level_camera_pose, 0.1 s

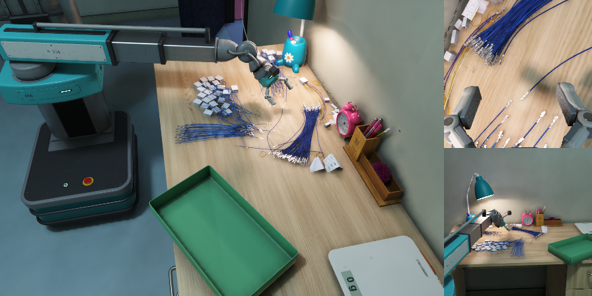R 203 711 889, 64 65 -40, -73 36 -58, 70. Camera 765, -1 74 68, 100 1 0
R551678472564565460427536442070

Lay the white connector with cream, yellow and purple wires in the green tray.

hold
